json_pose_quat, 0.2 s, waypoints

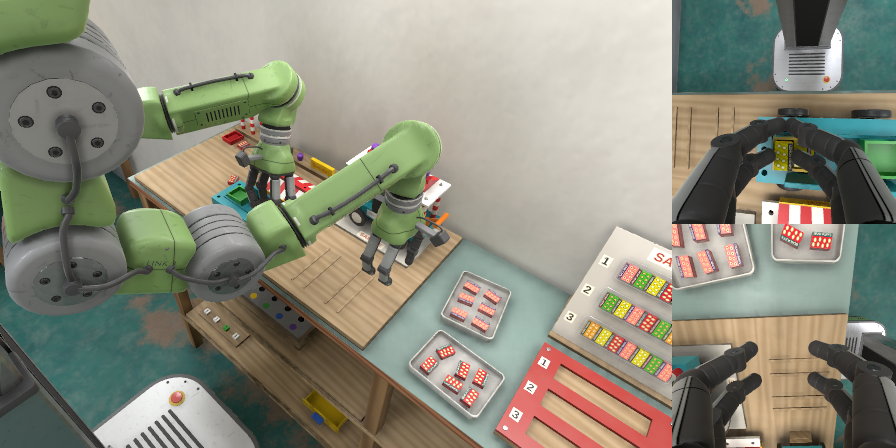R 463 -322 123, 0 0 -100, -100 -1 0, 50, tips 19 -33 147, 18 33 147, -18 33 147, -18 -33 147. L 412 -43 111, -34 -14 -93, -1 99 -14, 0, tips 18 8 146, 18 -5 146, -18 -16 147, -18 16 146. Base. Camera -24 -585 732, 56 46 -69, 66 -75 4
{"right": {"position": [0.463, -0.322, 0.123], "rotation": [0.002, -0.709, 0.705, 0.000], "gripper": 0.050, "thumb": [0.019, -0.033, 0.147], "index": [0.018, 0.033, 0.147], "middle": [-0.018, 0.033, 0.147], "ring": [-0.018, -0.033, 0.147]}, "left": {"position": [0.412, -0.043, 0.111], "rotation": [0.170, -0.005, -0.983, 0.070], "gripper": 0.000, "thumb": [0.018, 0.008, 0.146], "index": [0.018, -0.005, 0.146], "middle": [-0.018, -0.016, 0.147], "ring": [-0.018, 0.016, 0.146]}, "base": [0.000, 0.000, 0.000]}

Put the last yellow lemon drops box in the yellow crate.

{"right": {"position": [0.463, -0.322, 0.124], "index": [0.018, 0.033, 0.146]}, "left": {"position": [0.412, -0.042, 0.109], "rotation": [0.173, 0.002, -0.984, 0.053], "thumb": [0.018, 0.005, 0.145], "index": [0.018, -0.002, 0.145], "middle": [-0.018, -0.008, 0.145], "ring": [-0.018, 0.010, 0.145]}}
